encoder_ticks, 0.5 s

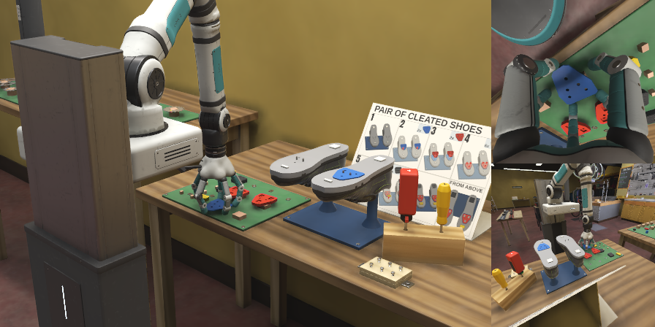R joints -20 49 124 0 7 19, 419 132 19, 0 0 -100, 100 1 0, 83, tips 0 -49 147, 47 -15 146, 29 40 147, -29 40 147, -47 -15 147. Torso joints 763. Base. Camera -800 -1197 809, 66 66 -35, 70 -71 -2
1820,2600,3460,2054,2131,2266,83,0,-49,147,47,-15,146,29,40,147,-29,40,147,-47,-15,147,763,0,0,2048

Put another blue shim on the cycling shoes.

1820,2600,3460,2054,2131,2266,65,0,-44,146,41,-14,146,26,36,146,-26,36,146,-42,-14,146,763,0,0,2048
